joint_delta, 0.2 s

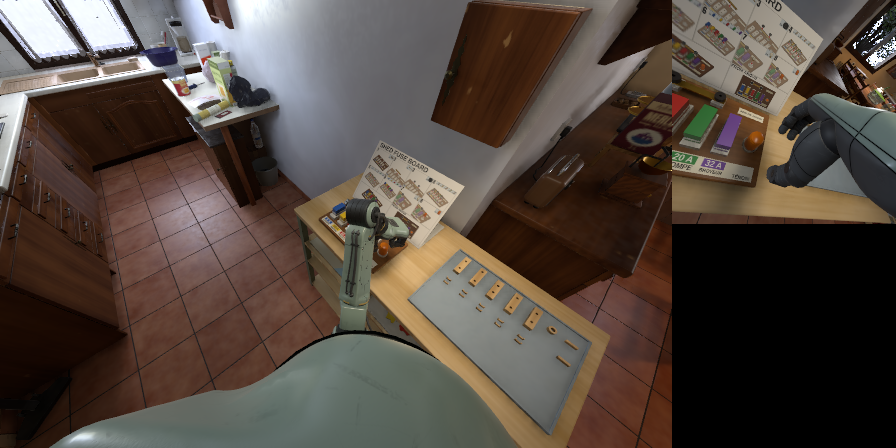R joints -11 18 119 -34 -112 39, 590 5 972, 0 0 -100, 67 -74 0, 60, tips 19 16 149, 31 95 150, 8 95 150, -14 48 80. Torso joints 637. Base. Camera 103 25 1614, 62 21 -76, 32 -95 0

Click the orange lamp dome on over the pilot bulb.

done
